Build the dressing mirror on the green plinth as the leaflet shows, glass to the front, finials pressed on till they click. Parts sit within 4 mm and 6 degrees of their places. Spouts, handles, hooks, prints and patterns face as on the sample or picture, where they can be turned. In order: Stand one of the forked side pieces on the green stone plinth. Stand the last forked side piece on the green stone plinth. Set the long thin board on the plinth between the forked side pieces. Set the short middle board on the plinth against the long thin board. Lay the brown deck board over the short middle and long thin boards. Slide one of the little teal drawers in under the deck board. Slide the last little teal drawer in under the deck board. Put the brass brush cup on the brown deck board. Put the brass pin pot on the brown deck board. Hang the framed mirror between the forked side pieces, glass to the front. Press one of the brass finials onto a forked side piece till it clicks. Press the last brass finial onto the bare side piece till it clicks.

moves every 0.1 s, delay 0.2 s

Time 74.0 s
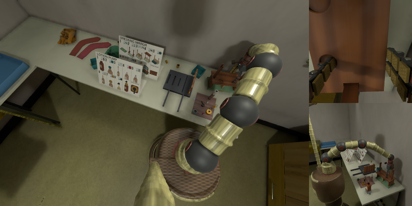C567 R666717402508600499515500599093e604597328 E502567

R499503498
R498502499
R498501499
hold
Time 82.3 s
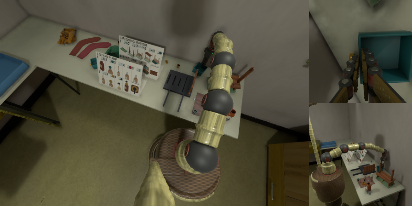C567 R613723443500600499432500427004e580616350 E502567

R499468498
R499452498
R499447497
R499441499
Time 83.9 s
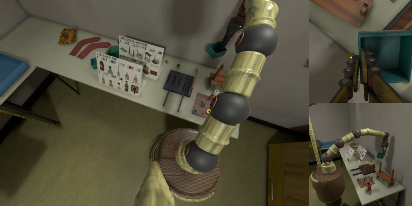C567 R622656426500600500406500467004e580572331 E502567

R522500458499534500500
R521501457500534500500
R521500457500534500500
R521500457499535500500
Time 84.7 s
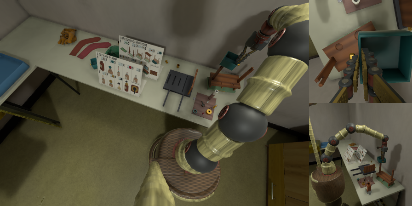C567 R641657392499600501423499564004e585555309 E502567

R521503458500535500500
R522508458500535500500
R521515459499534500500
R519526461499531500500
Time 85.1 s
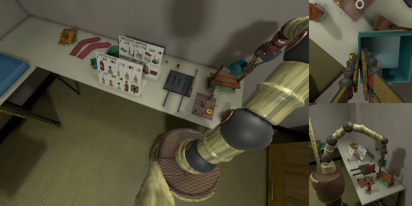C567 R649659376499600501458498591004e587550300 E502567

R517536466499527499500
R512545475500520499500
R507550484500513499500
R502553492500507500500
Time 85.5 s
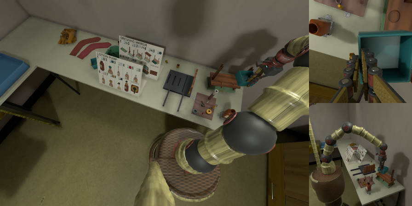C567 R658670361499600501503499600004e592551295 E502567

R499554497
R498555499
R498555499
R498554499
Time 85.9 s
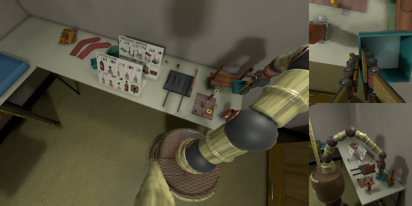C567 R660696357499600501516500599004e599560299 E502567

R499552500
R499543500
R498531500
R498515500
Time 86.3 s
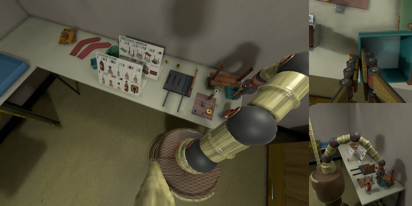C567 R660719356499600500516500599004e606573305 E502567

hold
hold
hold
hold
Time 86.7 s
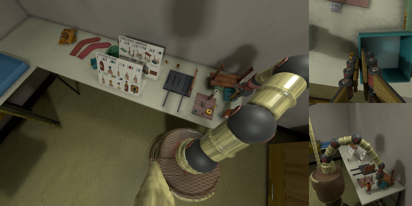C567 R660726356499600501516499599004e608578307 E502567

hold
R500498500
hold
hold
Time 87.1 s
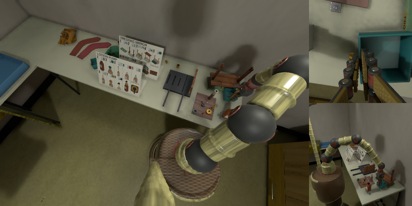C567 R660726356499600501515499599004e608578308 E502567

hold
R500498500
R501498503
R501498504
R500498505
R499498505
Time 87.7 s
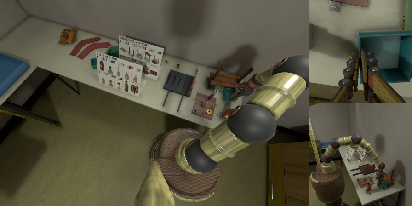C567 R660726357499600501515499599004e608579308 E502567

R500497505
R500497504
R500498504
R500498505
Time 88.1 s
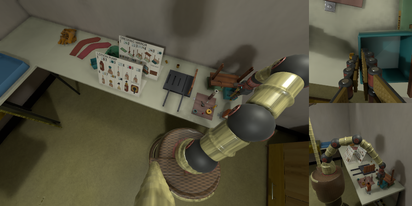C567 R661726360499600501515499599004e608580309 E502567

R500498505
R500497505
R500498505
R500497505
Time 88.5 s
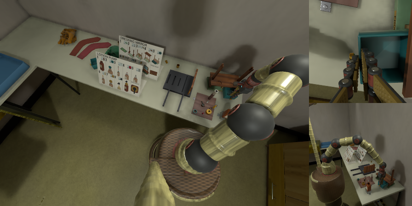C567 R661726362499600501515499599004e608581310 E502567

R500498504
R500497503501500499500
hold
hold
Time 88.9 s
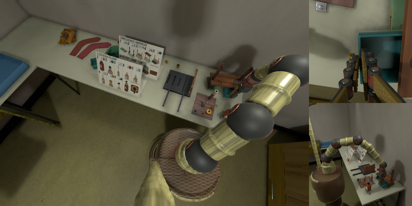C567 R661726364499600501515499599004e608582311 E502567

hold
R499498499
R499498500
R500498505
R501498511500500500500
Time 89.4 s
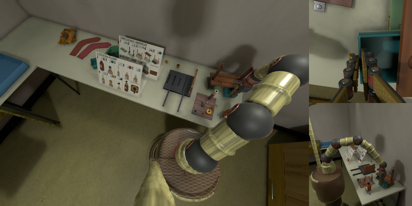C567 R662726365500600501515499599004e608582311 E502567

R501498515
R500499516
R501498514
R501499510500500500510
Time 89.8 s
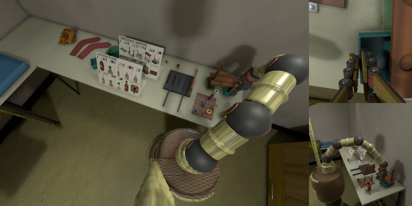C567 R662726370500600501515499599004e608584314 E502567

R500498506500500500507
hold
hold
hold
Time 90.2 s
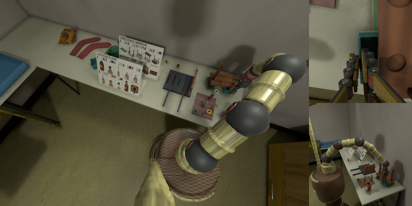C567 R663726374500600500515500599004e609587316 E502567

hold
hold
hold
R499489498501500500500
R498481495503500499500
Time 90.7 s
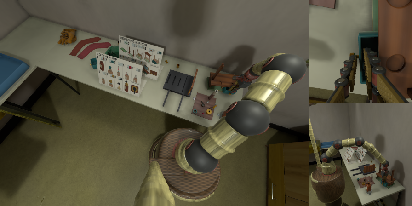C567 R663726374500600501516499599013e609587316 E502567

R493484486509500499500
R488496476514500499500
R488506472515500499500
R490512475513500498500
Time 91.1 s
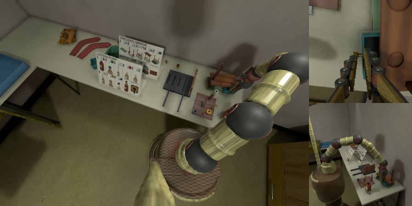C567 R661722370501600509515491598013e607580312 E502567

R493520484508500499500
R497523493
R499516504501500500500
R500507510
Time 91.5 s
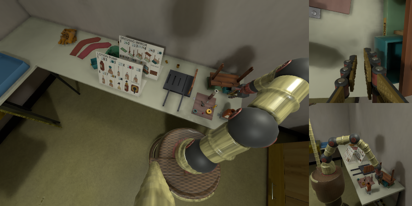C567 R658728363503597525515475596013e607577304 E502567

R501499513
R501497512
R501497512
R501498513
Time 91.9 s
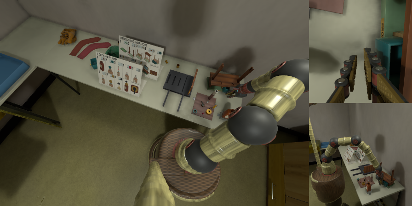C567 R658732367503597525515475596013e608581306 E502567

R501498513
R501498512
R500498509
R500498506
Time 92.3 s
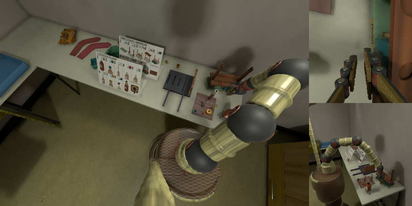C567 R659732372503597525515475596013e609583309 E502567

R500497503
hold
hold
hold
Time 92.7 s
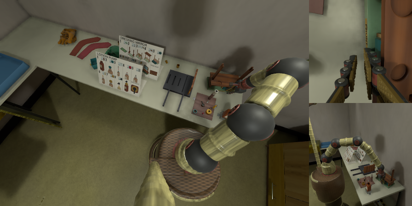C567 R660732375503597525515475596013e609584310 E502567

hold
hold
R499498498
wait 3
R497494488
R495487478
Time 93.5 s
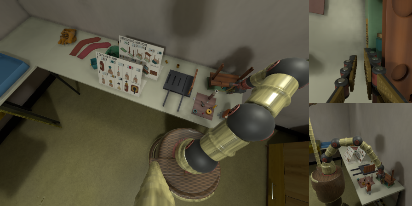C567 R660732375503597525515475596013e609584310 E502567

R494468482500499500500
R490452493500497500500
R481446502499495500500
R469451504498493500506
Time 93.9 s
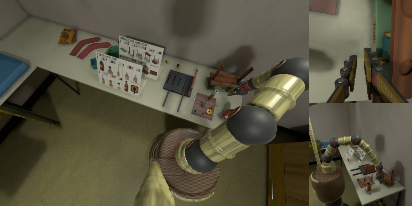C567 R658726369503597525515475596013e606578306 E502567

R460459507498490500500
R453467507498488501500
R447475507498487501500
R444480508498486501500
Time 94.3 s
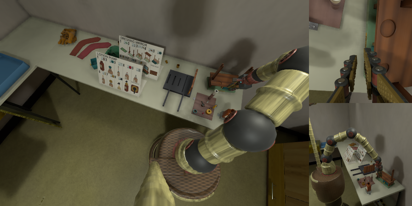C567 R647706371501597524505476597013e596563302 E502567

R442485508498485501500
R442486509498485500500
R443486509498485500500
R443486509499485500500
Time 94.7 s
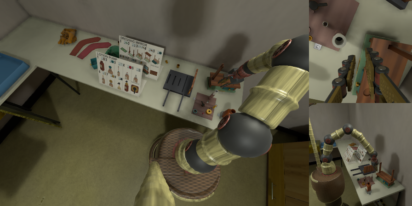C567 R625698374497598521486478597019e584555301 E502567

R443486508499486501500
R443486508498486501500
R443486508498486500500
R443486509499485500500
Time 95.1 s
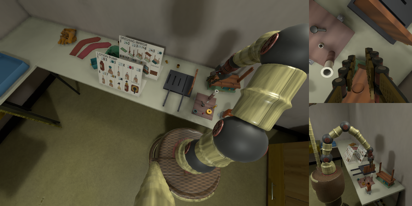C567 R605693378494598519468480593019e572550300 E502567

R442486509499485500500
R443486508498486500500
R443488508498486500500
R444489509499485500500
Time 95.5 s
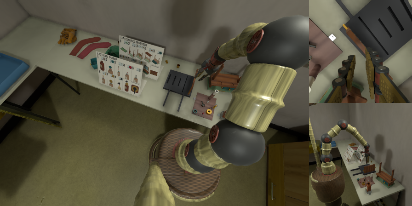C567 R578687382491599514447483583019e561546300 E502567

R444495509499485500500
R447501508499486500500
R461511505499490500500
R477517503500494500500
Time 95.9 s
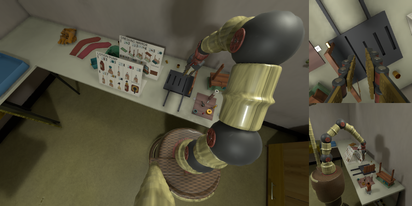C567 R555684387490599510431486571019e552545302 E502567

R491513500
R499504499
hold
hold
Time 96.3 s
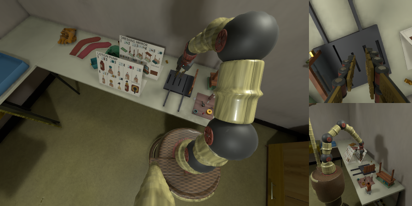C567 R543690388491599507423488563019e547548306 E502567

hold
hold
R501499500
R502499500
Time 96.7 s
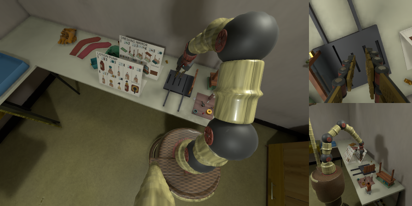C567 R543689388490599508424487563019e547548306 E502567

hold
hold
hold
B501502500
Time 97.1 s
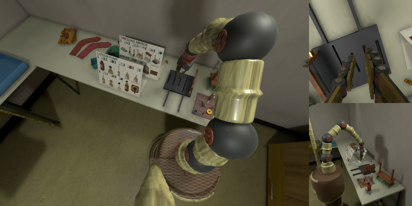C567 R543690388490599508424487563019e547549307 E502567

B504508500
B509516500
B514525500
B518533500
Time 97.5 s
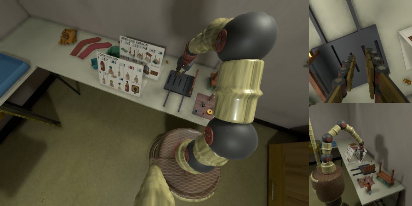C567 R543690389490599508424487563019e547549307 E502567

B522541500
B526547499
B529553499
B531557500
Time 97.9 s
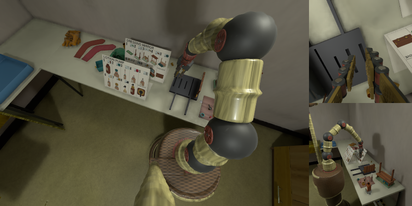C567 R543690389490599508424487563019e549549306 E502567

B532560500
B533562500
B533562500
B533561500
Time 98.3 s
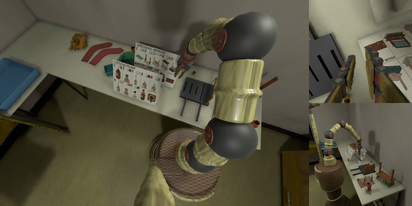C567 R543690389490599508424487563019e550549305 E502567

B532559499
B531556499
B528551500
B524545500
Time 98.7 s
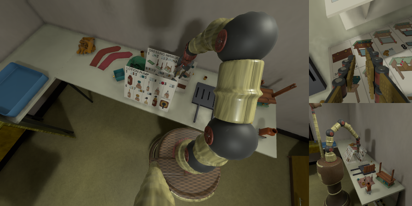C567 R544690388490599508424487563019e551549305 E502567

B520539500
B517531500
B513523500
B508514500
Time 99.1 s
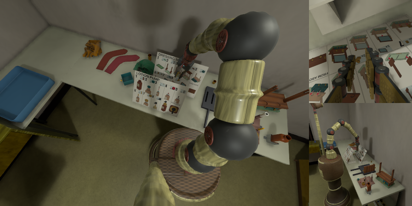C567 R544690388490599508424487563019e550548305 E502567

hold
hold
B500500500
E490493
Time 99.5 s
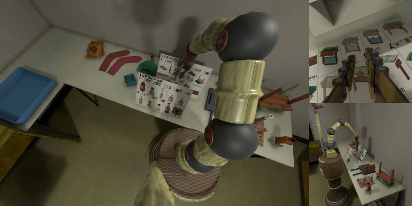C567 R545690388490599508424487563019e549548305 E502567

E464475
E430452
E402433
E389425
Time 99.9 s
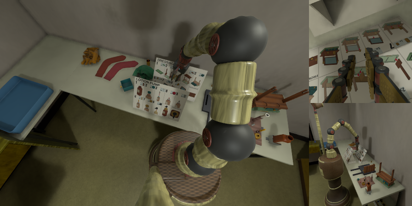C564 R532691391489599507419487558019e542549309 E497564

E398430
E426449
hold
hold
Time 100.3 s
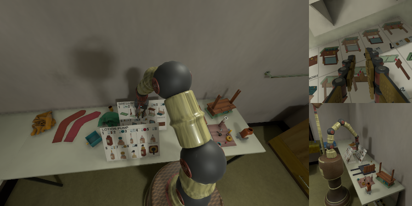C547 R463696387487599502403487518019e506554317 E472547

hold
hold
hold
hold
R499498499
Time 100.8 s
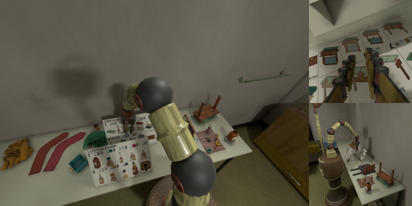C543 R449697382487599501401487509019e498556317 E467543

R490495494500497500500
R478490488500493499500
R465486482500489499500
R457483477500487499500
R453482475500486498500
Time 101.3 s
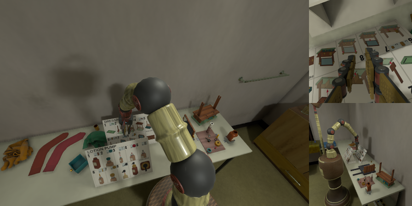C543 R444695380488599500401488504019e496556315 E467543

R452481476500486498500
R453482476500486499500
R453482477500486500500
R454482476500486500500
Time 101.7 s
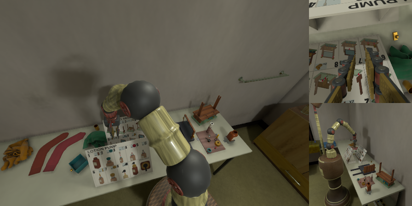C543 R424689371491600498402491484019e488555311 E467543

R453482476500486499500
R453481476500486499500
R453481476500486499500
R453481476500486500500
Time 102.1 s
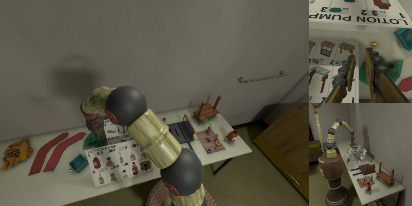C543 R404681361494600498407493464019e479557307 E467543

R453482476500486500500
R454482477501486500500
R453482477501486499500
R452484476501486499500
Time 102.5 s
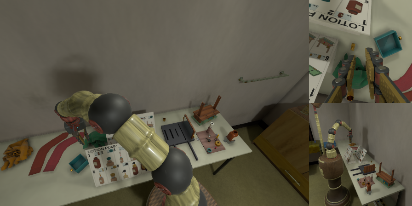C543 R383674351496600497416495446019e469561304 E467543

R452489475501486500500
R454500476501486500500
R457513478501487500500
R467531483500490500500
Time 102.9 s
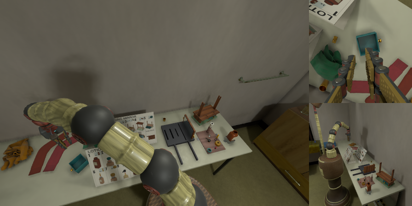C543 R362668341499600498429498430019e456569301 E467543

R478544489500493501500
R490552495500496501500
R498554498
R502556499
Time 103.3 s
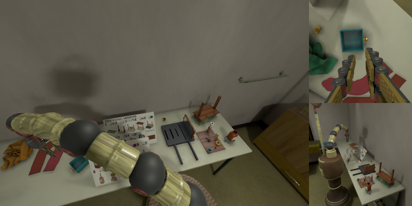C543 R347680334501600499441499419019e444583300 E467543

R503557499
R503557500
R503554500
R503544500
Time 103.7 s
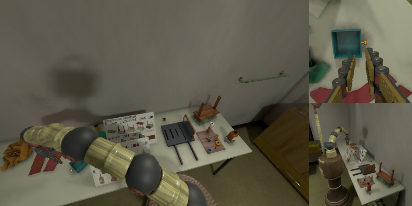C543 R346704333500600499442499419019e438594301 E467543

R502531500
R502515500
hold
hold
